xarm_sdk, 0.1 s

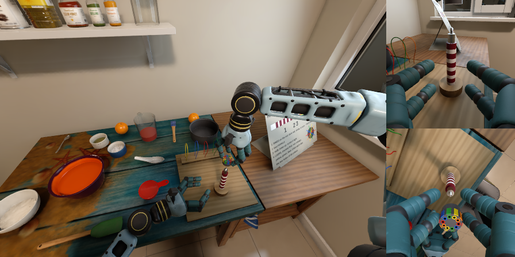R 418 -220 992, -1 1 -100, -85 -52 0, 24, tips 19 -20 131, 19 20 131, -19 22 131, -19 -22 132. L 382 -109 881, 31 -95 -7, -95 -31 0, 39, tips 19 28 131, 19 -28 131, -19 -28 131, -19 28 131. Base. Camera 135 -21 1388, 74 -17 -65, -22 -97 0
right.set_servo_cartesian([418.4, -220.0, 992.3, 180.0, 0.8, -58.6])
right.set_gripper_position(183)
right.move_thumb(18.6, -20.2, 131.3)
right.move_index(18.6, 20.0, 131.0)
right.move_middle(-18.6, 22.0, 131.3)
right.move_ring(-18.6, -21.5, 131.5)
left.set_servo_cartesian([381.6, -109.5, 880.9, -178.0, -86.2, -74.0])
left.set_gripper_position(300)
left.move_thumb(18.6, 27.7, 131.2)
left.move_index(18.6, -27.9, 131.4)
left.move_middle(-18.6, -27.9, 131.4)
left.move_ring(-18.6, 28.0, 131.4)
base.move(0.0, 0.0, 0.0)

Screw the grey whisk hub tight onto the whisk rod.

right.set_servo_cartesian([423.2, -226.9, 998.8, 179.7, 0.5, -54.8])
right.move_thumb(18.6, -20.6, 131.9)
right.move_index(18.6, 20.8, 131.7)
right.move_middle(-18.6, 17.0, 130.3)
right.move_ring(-18.6, -17.7, 130.6)
left.set_servo_cartesian([390.4, -143.8, 849.5, -175.3, -87.9, -76.2])
left.move_thumb(18.6, 27.9, 131.2)
left.move_index(18.6, -28.2, 131.4)
left.move_middle(-18.6, -28.2, 131.4)
left.move_ring(-18.6, 28.3, 131.4)
base.move(0.0, -0.1, 0.0)
